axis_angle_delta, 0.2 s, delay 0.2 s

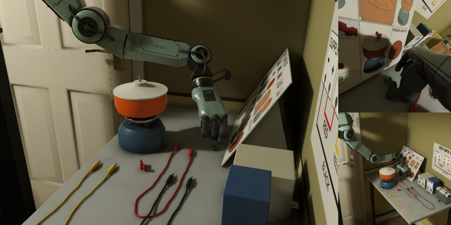R 713 121 31, 1 -3 -100, 54 -84 3, 19, tips 22 29 129, 23 83 130, 8 52 90, -14 49 80. Base. Camera 900 -730 485, -34 86 -38, 93 36 -1

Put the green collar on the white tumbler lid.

position: 0.0 0.0 -1.8; rotation: 0.78 -0.54 0.31 0.1; gripper: 2.0; thumb: 0.0 0.0 0.0; index: 0.0 0.1 0.0; middle: 0.0 0.0 0.0; ring: 0.1 0.0 0.0
base: 0.0 0.0 0.0
